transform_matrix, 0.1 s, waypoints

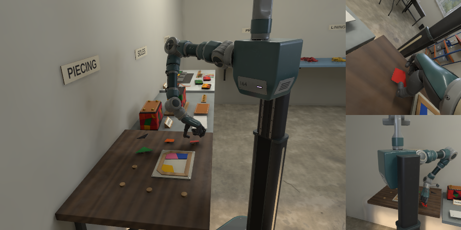R 130 -305 848, 6 14 -99, -79 61 4, 32, tips 16 15 108, 16 80 109, 6 43 75, -10 41 66, -22 39 60. Base. Camera 885 589 1446, -53 -77 -36, -81 58 -4
matrix: -0.611 -0.790 0.061 0.130 -0.779 0.613 0.136 -0.305 -0.144 0.036 -0.989 0.848; gripper: 0.032; thumb: 0.016 0.015 0.108; index: 0.016 0.080 0.109; middle: 0.006 0.043 0.075; ring: -0.010 0.041 0.066; little: -0.022 0.039 0.060
base: 0.000 0.000 0.000

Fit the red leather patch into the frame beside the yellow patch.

matrix: -0.611 -0.789 0.058 0.131 -0.780 0.613 0.129 -0.303 -0.137 0.033 -0.990 0.832; index: 0.015 0.080 0.109; middle: 0.006 0.044 0.075; ring: -0.010 0.041 0.067; little: -0.021 0.039 0.060
